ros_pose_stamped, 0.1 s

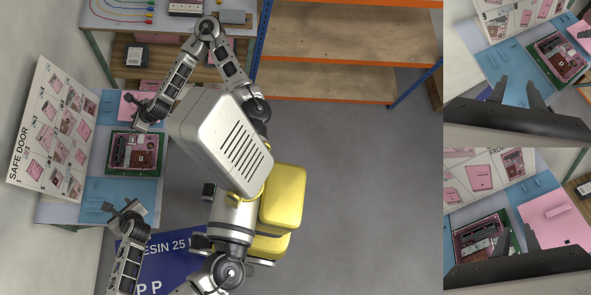R 471 -225 62, 60 -2 -80, -4 -100 0, 28. L 406 90 101, 52 -38 -77, -59 -81 0, 40. Base. Camera 79 231 1204, 4 -35 -94, -98 -20 3
right_pose: {position: {x: 0.4713, y: -0.2252, z: 0.0622}, orientation: {x: 0.948, y: -0.019, z: 0.317, w: 0.006}}
right_gripper: {position: 0.0284}
left_pose: {position: {x: 0.4059, y: 0.0903, z: 0.1006}, orientation: {x: 0.894, y: -0.289, z: 0.325, w: 0.106}}
left_gripper: {position: 0.0404}
base: {forward: 0.0000, left: 0.0000, turn_left: 0.000}

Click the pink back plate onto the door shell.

right_pose: {position: {x: 0.4748, y: -0.2314, z: 0.0622}, orientation: {x: 0.946, y: 0.059, z: 0.317, w: -0.020}}
left_pose: {position: {x: 0.4059, y: 0.0903, z: 0.1005}, orientation: {x: 0.894, y: -0.289, z: 0.325, w: 0.105}}
